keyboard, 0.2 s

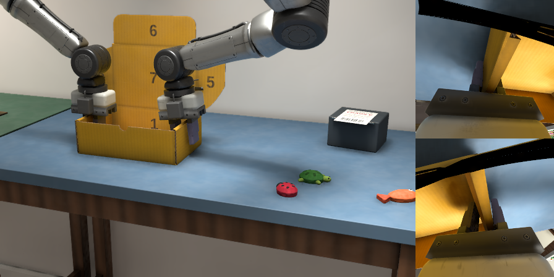R -49 372 1196, 13 99 -5, 94 -14 -32, 27. L -273 382 1272, 0 100 0, 94 0 -33, 11. Base. Camera 413, 0 30 95, 100 0 0

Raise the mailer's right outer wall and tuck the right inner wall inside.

R> d1 r1 x19 L> z2
